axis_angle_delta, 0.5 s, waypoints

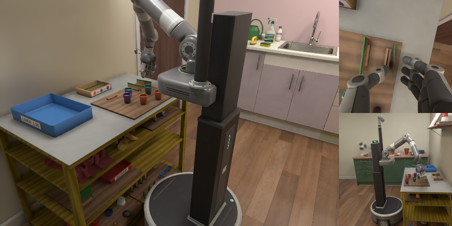R 608 -290 896, 23 -7 -97, 17 -98 11, 31, tips 0 -28 176, 30 26 178, 0 26 178, -30 26 178. Base. Camera -483 980 1433, 51 -73 -45, -82 -58 2

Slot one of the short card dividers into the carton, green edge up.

position: -0.2 -0.1 -4.8; gripper: 1.4; thumb: 0.0 0.9 0.0; index: 0.0 -0.9 0.0; middle: 0.0 -0.9 0.0; ring: 0.0 -1.0 0.0
base: 0.0 0.0 0.0
